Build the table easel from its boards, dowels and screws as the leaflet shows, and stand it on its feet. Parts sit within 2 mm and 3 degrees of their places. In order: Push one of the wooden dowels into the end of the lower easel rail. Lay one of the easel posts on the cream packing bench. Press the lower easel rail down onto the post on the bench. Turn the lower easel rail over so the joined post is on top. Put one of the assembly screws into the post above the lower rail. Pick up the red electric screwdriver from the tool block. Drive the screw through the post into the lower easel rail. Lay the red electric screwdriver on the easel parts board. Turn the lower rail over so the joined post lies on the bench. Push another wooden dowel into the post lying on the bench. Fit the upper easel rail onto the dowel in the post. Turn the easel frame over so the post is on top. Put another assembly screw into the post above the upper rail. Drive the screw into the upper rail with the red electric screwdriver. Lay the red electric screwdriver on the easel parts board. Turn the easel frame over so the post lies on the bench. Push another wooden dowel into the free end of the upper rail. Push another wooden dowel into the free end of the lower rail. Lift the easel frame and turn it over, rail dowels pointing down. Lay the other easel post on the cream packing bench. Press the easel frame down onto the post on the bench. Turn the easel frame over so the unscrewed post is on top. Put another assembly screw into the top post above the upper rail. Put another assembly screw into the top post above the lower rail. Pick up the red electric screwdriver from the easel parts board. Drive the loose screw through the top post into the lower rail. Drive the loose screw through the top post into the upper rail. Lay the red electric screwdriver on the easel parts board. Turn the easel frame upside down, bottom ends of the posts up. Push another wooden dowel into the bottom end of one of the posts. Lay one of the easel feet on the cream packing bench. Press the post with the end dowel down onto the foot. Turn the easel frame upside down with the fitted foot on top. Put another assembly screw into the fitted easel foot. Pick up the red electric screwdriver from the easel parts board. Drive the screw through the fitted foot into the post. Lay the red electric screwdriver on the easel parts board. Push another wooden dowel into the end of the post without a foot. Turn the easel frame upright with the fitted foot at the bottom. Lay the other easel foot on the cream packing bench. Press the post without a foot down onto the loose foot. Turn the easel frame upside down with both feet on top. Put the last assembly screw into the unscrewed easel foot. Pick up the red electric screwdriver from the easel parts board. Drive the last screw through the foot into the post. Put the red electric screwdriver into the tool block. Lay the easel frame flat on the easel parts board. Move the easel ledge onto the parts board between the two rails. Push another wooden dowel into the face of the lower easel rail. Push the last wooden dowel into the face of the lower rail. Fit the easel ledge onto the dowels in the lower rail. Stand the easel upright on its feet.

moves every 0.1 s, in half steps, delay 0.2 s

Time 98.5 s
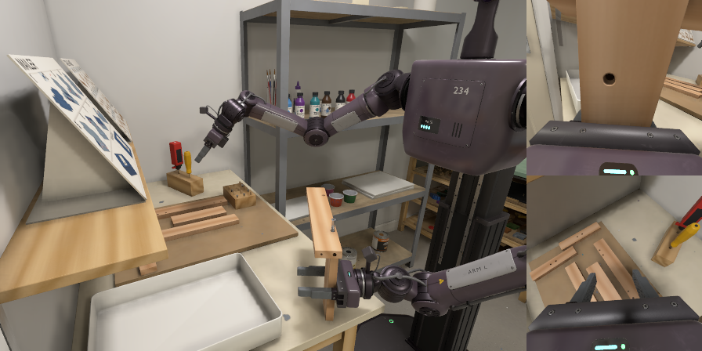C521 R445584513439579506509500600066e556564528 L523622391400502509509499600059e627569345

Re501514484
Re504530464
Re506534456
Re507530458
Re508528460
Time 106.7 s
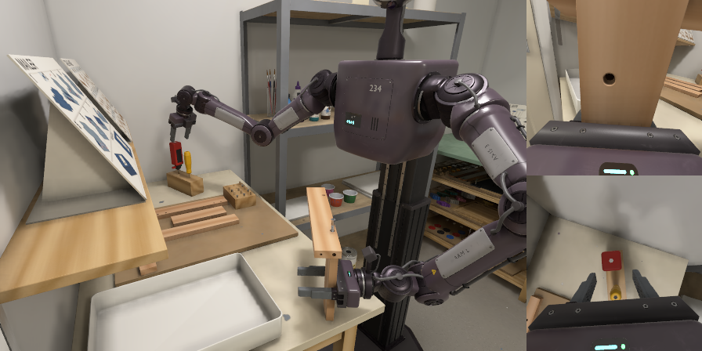C521 R409584581469591526565500576066e506568545 L523622391400503509509499600059e617558355

R497512504
R492524506499500498500
R487534509
R483542511
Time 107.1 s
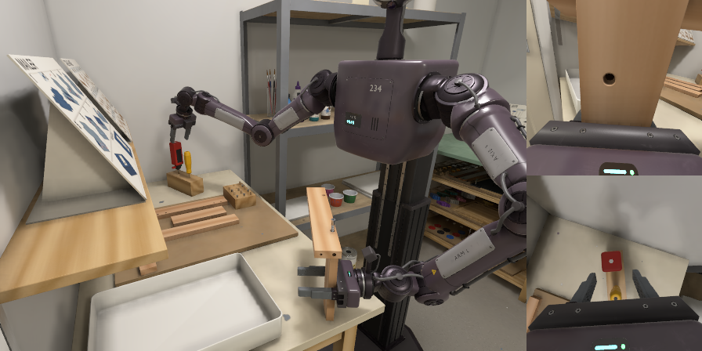C521 R408586582469591526565500576066e506567545 L523622391400503509509499600059e617558355

R484548513499500498500
R487544514
R489536513
R493530508
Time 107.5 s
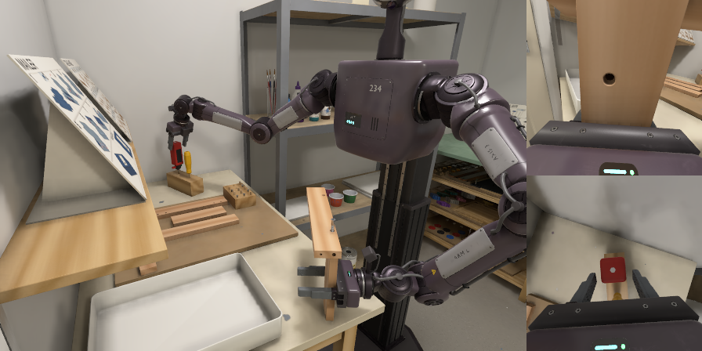C521 R404596584471592526565499576066e505564547 L523622391400503509509499600059e617558355

R497524506
R497514504
R499506503
R500502500
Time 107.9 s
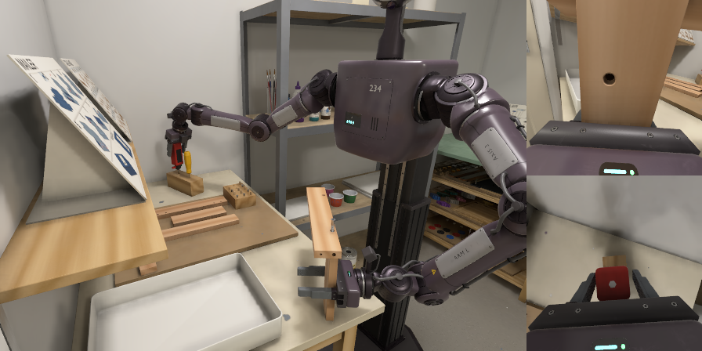C521 R402603586471592526565499576066e504563547 L523622391400503509509499600059e617558355

R504500498
hold
R504498500500500500460
R504496500500500500460
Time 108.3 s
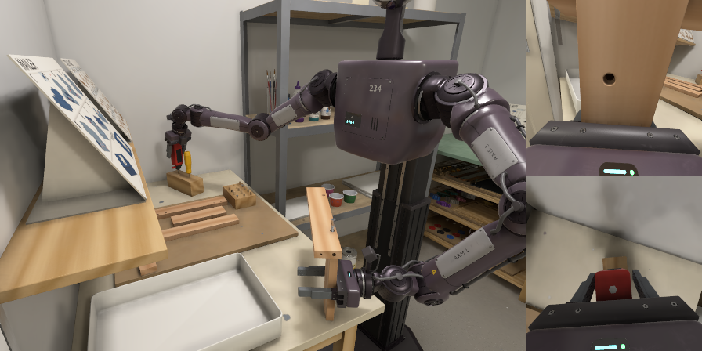C521 R401604587471592526565499576066e504562547 L523622391400503509509499600059e617558355

R504496498500500500460
hold
R504498498500500500460
R504498500500500500460
R504498500500500500490
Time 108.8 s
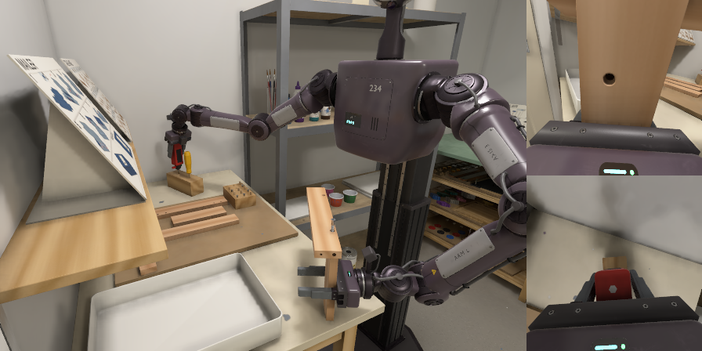C521 R401604587471592526565499576042e503562547 L523622391400503509509499600059e617558355

R504498500500500500490
R504498498500500500490
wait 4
R504490500
R504480500
R504462500
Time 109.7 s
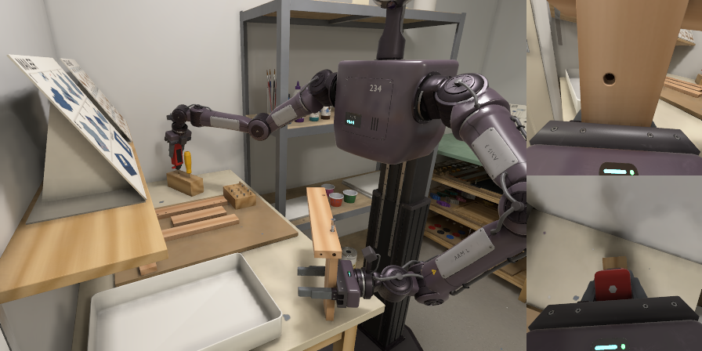C521 R401604587471592526565499576042e503562547 L523622391400503509509499600059e617558355

R504444498
R504432498501500502500
R504426495
R502432487501496502500
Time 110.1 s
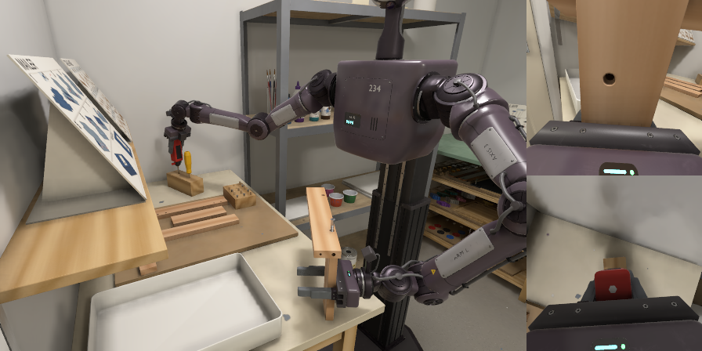C521 R401596587472592526565499576042e502560547 L523622391400503509509499600059e617558355

R499444473502492504500
R498462449501484506500
R495478426502478508500
R492492407503474510500
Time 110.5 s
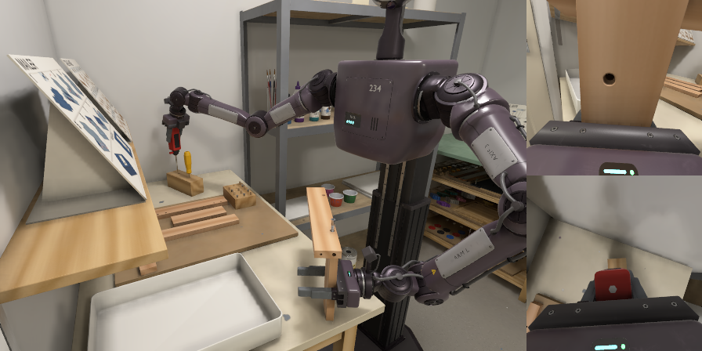C521 R400583582468591525562500579042e502561545 L523622391400503509509499600059e617558355

R489496397504470512500
R489500393504468512500
R489500393504468512500
R489500393504470512500 L503498501
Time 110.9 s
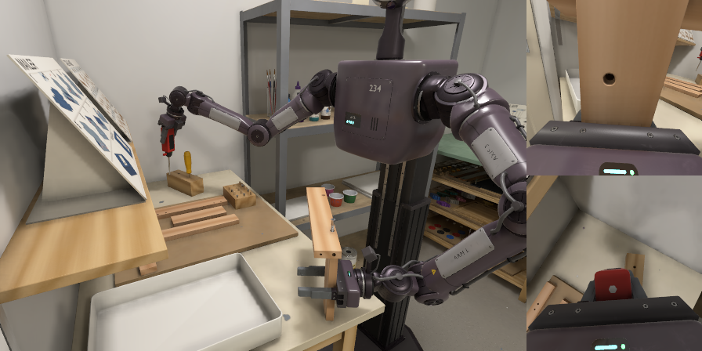C521 R398582562457588519544502590042e504570536 L523622391400503509509499600059e617558355

R491500392504470512500
R492502394504468512500
R493500395503468510500e503510476
R493498404503472510500e501504481
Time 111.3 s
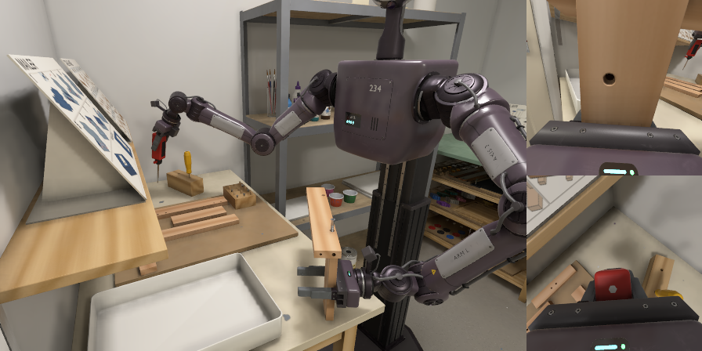C521 R395583538446583510521502598042e507575528 L523622391400503509509499600059e617558355

R494498420502476508500
R498498445501484506500
R500496466500490504500
R502496486
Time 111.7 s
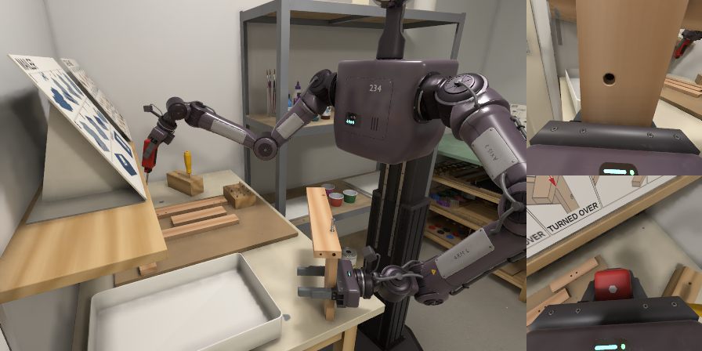C521 R394584518440580501501500600042e508576524 L523622391400503509509499600059e617558355

hold
hold
hold
hold
hold
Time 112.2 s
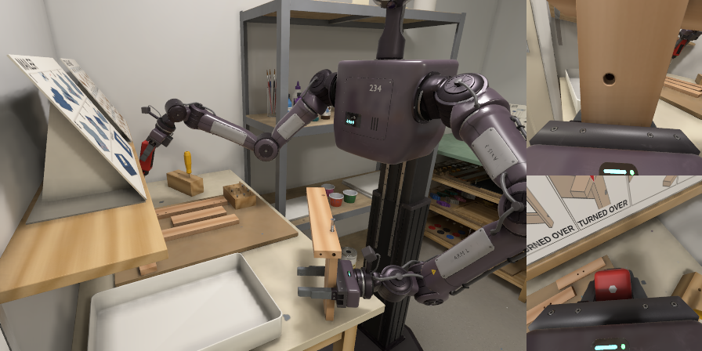C521 R393584515439579499499500600042e508577524 L523622391400503509509499600059e617558355

R504494503
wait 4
L501498502
L498498501 B499502499
L496498502 B498503499
